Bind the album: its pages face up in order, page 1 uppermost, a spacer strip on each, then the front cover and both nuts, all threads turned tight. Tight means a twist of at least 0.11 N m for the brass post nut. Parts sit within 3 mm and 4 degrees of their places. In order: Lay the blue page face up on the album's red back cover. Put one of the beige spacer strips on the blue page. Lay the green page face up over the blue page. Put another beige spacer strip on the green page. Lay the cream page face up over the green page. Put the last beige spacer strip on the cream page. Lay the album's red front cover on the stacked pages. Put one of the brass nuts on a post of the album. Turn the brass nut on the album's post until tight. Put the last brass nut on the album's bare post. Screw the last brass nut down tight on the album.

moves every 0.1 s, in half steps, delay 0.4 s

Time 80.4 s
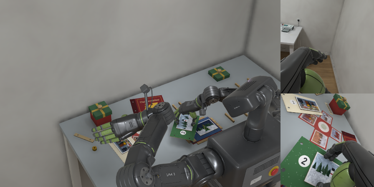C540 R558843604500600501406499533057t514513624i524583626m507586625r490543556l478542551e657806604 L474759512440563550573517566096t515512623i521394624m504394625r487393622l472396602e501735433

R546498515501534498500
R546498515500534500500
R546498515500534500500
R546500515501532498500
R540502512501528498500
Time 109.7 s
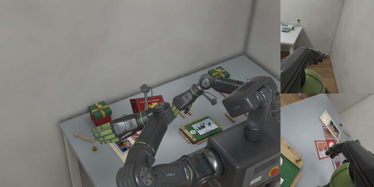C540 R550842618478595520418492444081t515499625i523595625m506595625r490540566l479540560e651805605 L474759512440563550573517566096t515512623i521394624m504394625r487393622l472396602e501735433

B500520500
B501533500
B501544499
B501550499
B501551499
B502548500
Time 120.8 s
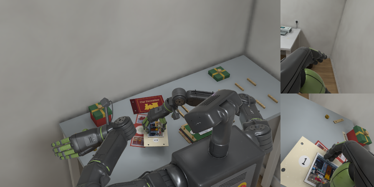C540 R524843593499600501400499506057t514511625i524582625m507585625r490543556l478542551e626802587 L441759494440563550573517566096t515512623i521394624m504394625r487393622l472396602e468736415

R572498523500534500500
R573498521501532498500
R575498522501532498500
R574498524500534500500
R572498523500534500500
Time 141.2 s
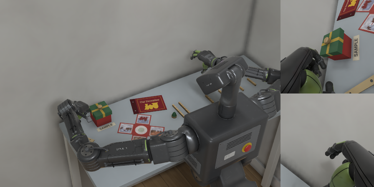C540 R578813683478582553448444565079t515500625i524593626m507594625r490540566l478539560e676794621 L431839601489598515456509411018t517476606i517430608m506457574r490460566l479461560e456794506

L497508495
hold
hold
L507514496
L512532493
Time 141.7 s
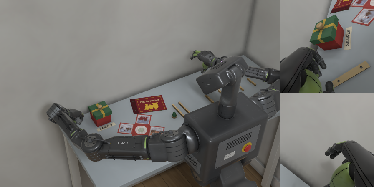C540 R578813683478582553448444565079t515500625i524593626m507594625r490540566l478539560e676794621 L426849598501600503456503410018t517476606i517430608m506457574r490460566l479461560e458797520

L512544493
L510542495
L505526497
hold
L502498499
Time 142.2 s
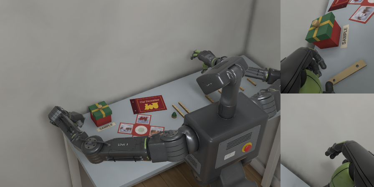C540 R578813683478582553448444565079t515500625i524593626m507594625r490540566l478539560e676794621 L427854597501600502456503410018t517476606i517430608m506457574r490460566l479461560e459798518

hold
hold
L502502499498500499500
L502506499
L502508501
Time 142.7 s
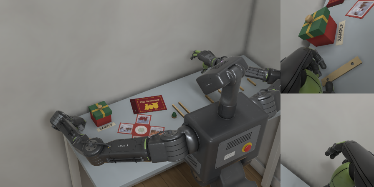C540 R578813683478582553448444565079t515500625i524593626m507594625r490540566l478539560e676794621 L428859597501600503456503410018t517476606i517430608m506457574r490460566l479461560e459801518

L501508498
L502508499
L502506499
L502506499
L501504498
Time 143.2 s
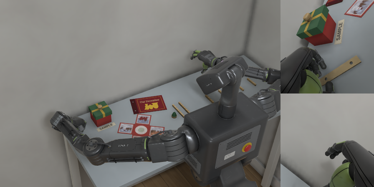C540 R578813683478582553448444565079t515500625i524593626m507594625r490540566l478539560e676794621 L428861597501600502456502410018t517476606i517430608m506457574r490460566l479461560e460802519

L500504500
L500502500
L502502499
L502504499
L501498498
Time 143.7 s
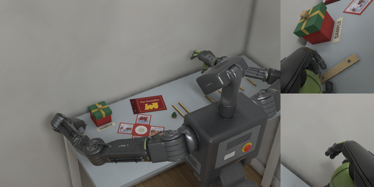C540 R578813683478582553448444565079t515500625i524593626m507594625r490540566l478539560e676794621 L428863597501600502456502410018t517476606i517430608m506457574r490460566l479461560e460803520

hold
hold
hold
hold
hold
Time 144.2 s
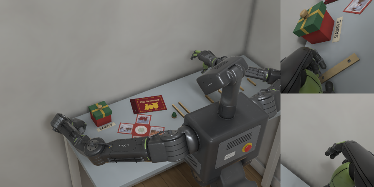C540 R578813683478582553448444565079t515500625i524593626m507594625r490540566l478539560e676794621 L428864597501600502456502410018t517476606i517430608m506457574r490460566l479461560e461803520

L502498499t501495500i501505500
hold
Li501505500
Li500505500
L501500498t500499500i500505500
Lt500498500i500505500
Lt500497500i501505500
L502502499t500496500i501505500
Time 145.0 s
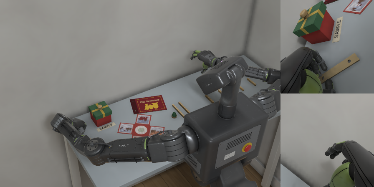C540 R578813683478582553448444565079t515500625i524593626m507594625r490540566l478539560e676794621 L428864597501600502456502410010t518471606i518436608m506457574r490460566l479461560e460803520

Lt500499499i500501499
L503500497t500497498i500503498m500500498r500500498l500500498
Lm500500497r500500497l501500497
Lt500496499i501505498m500500497r500500497
Lm500500497r500500497l501499497
hold
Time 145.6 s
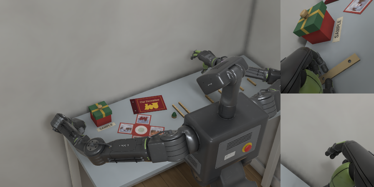C540 R578813683478582553448444565079t515500625i524593626m507594625r490540566l478539560e676794621 L428864597501600502456502410006t518469606i518440608m506457574r490460565l479461559e461803520

Lm500500497r500500497l500500498
Lm500500497r500500497l500500498
L500498500
L500496500t500497498m500500497r500499497l500499498
L502494499
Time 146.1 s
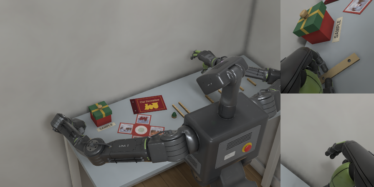C540 R578813683478582553448444565079t515500625i524593626m507594625r490540566l478539560e676794621 L428864597501600502456502410005t518468607i518440608m506457569r490460561l479460555e460803520

L502488499m500500497l500499498
L501482498m500499498r499499499
L501476498
L502462499
L504448499i501506497m500499499r500498499
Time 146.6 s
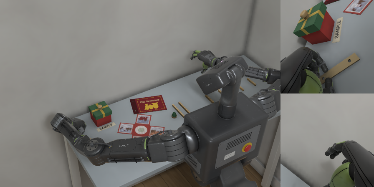C540 R578813683478582553448444565079t515500625i524593626m507594625r490540566l478539560e676794621 L428863597501600501456502410005t518468607i518440608m506457565r490459557l479459552e460803520

L510426501
L523410500500502500500
L549416504500506500500
L575432507500510500500
L589448509500512500500e494482477
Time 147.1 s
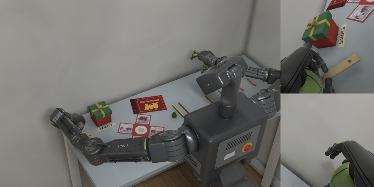C540 R578813683478582553448444565079t515500625i524593626m507594625r490540566l478539560e676794621 L429851597501600502456502410006t518468607i518440608m506455562r490457556l478459551e458799517

L595460511501512498500
L599480510501512498500
L602502509501512498500
L601518511501512498500
L599528510500512500500
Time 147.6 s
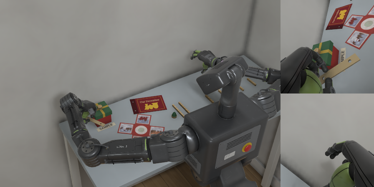C540 R578813683478582553448444565079t515500625i524593626m507594625r490540566l478539560e676794621 L448834600501600502448502414006t518468607i518440608m506455562r490457556l478459551e456793510

L597534509500512500500
L595538509501512498500e505516518
L597532511501512498500
L599520510500512500500
L602510509500512500500
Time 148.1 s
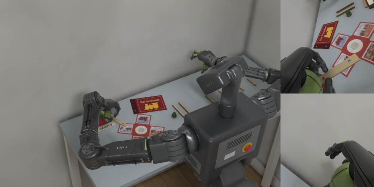C540 R578813683478582553448444565079t515500625i524593626m507594625r490540566l478539560e676794621 L475840602501600501439502421006t518468607i518440608m506455562r490457556l478459551e457797510

L604502509500514500500
L603498511501514498500
L603498511501512498500
L604498509500512500500
L604498509502512501500e523508559
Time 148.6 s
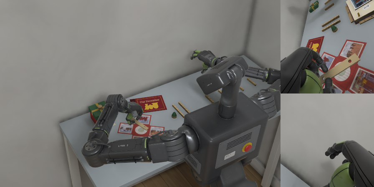C540 R578813683478582553448444565079t515500625i524593626m507594625r490540566l478539560e676794621 L499845605501600501431502427006t518468607i518440608m506455562r490457556l478459551e459801516

L604498509502512499500
L602498509501514498500
L602498509500514500500
L601498511500512500500
L599502510500512500500
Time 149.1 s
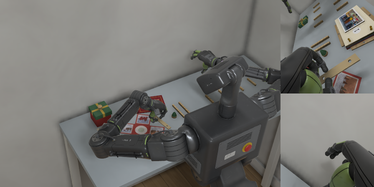C540 R578813683478582553448444565079t515500625i524593626m507594625r490540566l478539560e676794621 L530845609502600501422502437006t518468607i518440608m506455562r490457556l478459551e466805534

L590510507500512500500
L560522503502508499500
L527532500
L507522498
L499506498500500500500
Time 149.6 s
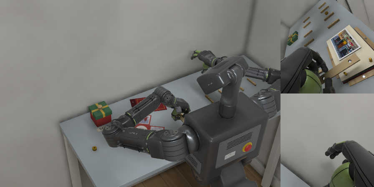C540 R578813683478582553448444565079t515500625i524593626m507594625r490540566l478539560e676794621 L557846612502600500415502447006t518468607i518440608m506455562r490457556l478459551e479809552

L499498498
hold
L499500496
L494504484498502499500
L490508470494504498500
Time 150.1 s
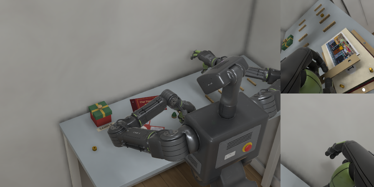C540 R578813683478582553448444565079t515500625i524593626m507594625r490540566l478539560e676794621 L561851612502600501415502448006t518468607i518440608m506455562r490457556l478459551e481812553

L490512462492504500500
L490512464494504500500
L495508476496504499500
L498502487
L498502493498500499500
